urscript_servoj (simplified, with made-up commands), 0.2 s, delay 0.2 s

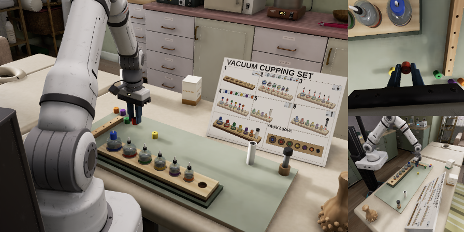R joints -5 42 101 0 36 26, 608 45 103, 1 0 -100, 36 93 0, 22. Torso joints 518. Base. Camera -394 -309 698, 86 18 -48, 21 -98 1
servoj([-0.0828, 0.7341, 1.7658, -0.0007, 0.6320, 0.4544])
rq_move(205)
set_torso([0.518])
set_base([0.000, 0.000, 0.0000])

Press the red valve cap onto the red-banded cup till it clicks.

servoj([-0.0613, 0.5041, 2.0927, -0.0012, 0.5415, 0.4335])
rq_move(255)
